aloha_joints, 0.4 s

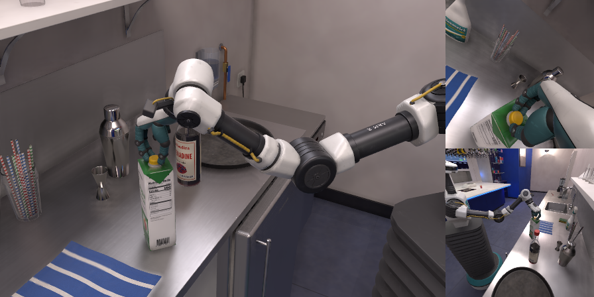R joints 67 3 63 -27 -102 41, 640 -337 241, 0 2 -100, 58 -82 -1, 19, tips 14 29 124, 24 62 125, 6 63 125, -10 43 56, -22 42 51. Torso joints 379. Camera 763 513 746, -27 -83 -49, -95 30 2
[1.164, 0.053, 1.098, -0.474, -1.785, 0.707, 0.20, 0.014, 0.029, 0.124, 0.024, 0.062, 0.125, 0.006, 0.063, 0.125, -0.010, 0.043, 0.056, -0.022, 0.042, 0.051, 0.379]

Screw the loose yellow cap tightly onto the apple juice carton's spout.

[1.263, 0.011, 0.843, -0.651, -1.846, 1.090, 0.04, 0.016, 0.045, 0.119, 0.023, 0.055, 0.123, 0.006, 0.054, 0.122, -0.011, 0.043, 0.056, -0.021, 0.042, 0.051, 0.379]
